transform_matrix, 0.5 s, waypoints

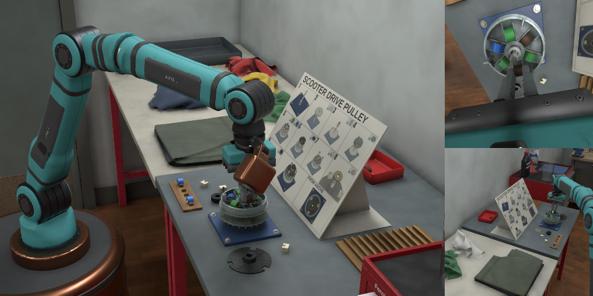R 782 -391 106, 0 0 -100, 89 46 0, 15. Base. Camera 942 -1606 786, -16 89 -42, 98 17 -1
matrix: -0.456 0.890 -0.003 0.782 0.890 0.456 0.003 -0.391 0.004 -0.002 -1.000 0.106; gripper: 0.015
base: 0.000 0.000 0.000

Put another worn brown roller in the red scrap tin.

matrix: -0.441 0.897 0.030 0.844 0.882 0.439 -0.172 -0.306 -0.167 -0.050 -0.985 0.215; gripper: 0.000
